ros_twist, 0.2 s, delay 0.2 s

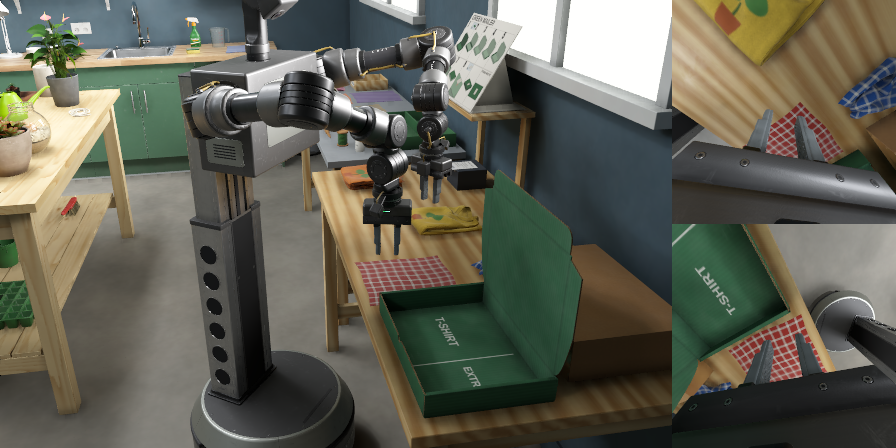R 505 -193 986, 1 0 -100, -94 -34 -1, 32. L 483 168 984, 0 0 -100, 94 -34 0, 32. Base. Camera 1029 -1441 1658, -43 81 -41, 89 46 -2

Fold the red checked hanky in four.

right_twist: {linear: {x: 0.033, y: -0.001, z: -0.009}, angular: {x: 0.00, y: 0.03, z: 0.00}}
right_gripper: {position: 0.032}
left_twist: {linear: {x: 0.033, y: 0.000, z: -0.009}, angular: {x: 0.00, y: 0.03, z: 0.00}}
left_gripper: {position: 0.032}
cmd_vel: {linear: {x: 0.057, y: 0.000}, angular: {z: 0.01}}
